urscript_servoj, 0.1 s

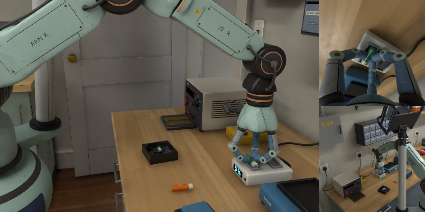R joints -40 43 73 -7 57 -2, 456 391 42, 1 1 -100, 70 71 1, 7, tips 0 -20 134, 6 5 132, -6 5 132. Torso joints 254. Camera 642 -308 417, -53 79 -32, 83 55 0
servoj([-0.6915, 0.7549, 1.2689, -0.1195, 0.9919, -0.0411])
rq_move(242)
set_thumb([0.000, -0.020, 0.134])
set_index([0.006, 0.005, 0.132])
set_middle([-0.006, 0.005, 0.132])
set_torso([0.254])

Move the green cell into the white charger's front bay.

servoj([-0.6914, 0.7575, 1.2687, -0.1197, 0.9895, -0.0408])
rq_move(255)
set_thumb([0.000, -0.015, 0.130])
set_index([0.003, 0.002, 0.129])
set_middle([-0.004, 0.002, 0.129])
